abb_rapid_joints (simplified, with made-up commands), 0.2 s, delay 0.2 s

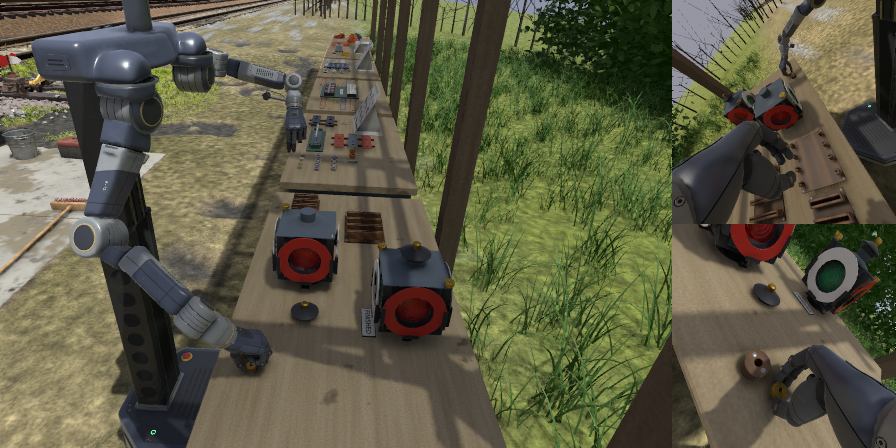R joints -71 -28 88 65 72 -55 -81, 356 -401 12, 0 1 -100, 86 50 1, 21, tips 15 28 124, 24 65 126, 7 65 126, -10 40 66, -22 39 59. L joints 90 87 -102 88 126 -75 -90, 363 382 305, 0 0 -100, -17 98 0, 15, tips 15 -32 124, 24 -62 126, 7 -62 125, -10 -40 66, -22 -39 60. Torso joints 820. Base. Camera 553 -1158 841, 0 87 -48, 100 3 5
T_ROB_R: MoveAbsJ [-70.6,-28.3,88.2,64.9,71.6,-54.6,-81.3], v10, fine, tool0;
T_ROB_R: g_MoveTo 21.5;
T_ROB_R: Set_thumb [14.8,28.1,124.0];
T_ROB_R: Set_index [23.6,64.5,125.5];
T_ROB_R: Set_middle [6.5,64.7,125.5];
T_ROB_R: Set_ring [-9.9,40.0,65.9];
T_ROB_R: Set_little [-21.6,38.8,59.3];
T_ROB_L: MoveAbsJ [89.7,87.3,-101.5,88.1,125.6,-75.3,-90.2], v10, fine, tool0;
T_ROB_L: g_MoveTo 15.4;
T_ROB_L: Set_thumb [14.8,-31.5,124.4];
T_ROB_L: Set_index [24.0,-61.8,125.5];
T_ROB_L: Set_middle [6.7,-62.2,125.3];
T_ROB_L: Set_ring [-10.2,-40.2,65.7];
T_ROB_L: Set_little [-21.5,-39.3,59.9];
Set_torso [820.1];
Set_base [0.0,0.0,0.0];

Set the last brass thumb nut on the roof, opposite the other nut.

T_ROB_R: MoveAbsJ [-71.1,-28.1,88.5,63.9,72.0,-54.1,-82.1], v20, fine, tool0;
T_ROB_R: g_MoveTo 3.8;
T_ROB_R: Set_thumb [16.7,45.2,118.5];
T_ROB_R: Set_index [22.9,54.6,122.8];
T_ROB_R: Set_middle [5.5,55.6,121.8];
T_ROB_R: Set_ring [-9.9,40.0,62.9];
T_ROB_R: Set_little [-20.6,39.8,57.3];
T_ROB_L: g_MoveTo 15.6;
T_ROB_L: Set_thumb [14.8,-31.2,123.9];
T_ROB_L: Set_index [24.0,-62.3,125.4];
T_ROB_L: Set_middle [6.7,-62.5,125.3];
T_ROB_L: Set_ring [-10.3,-39.8,65.1];
T_ROB_L: Set_little [-21.3,-39.3,60.0];
Set_base [-0.1,0.0,0.0];
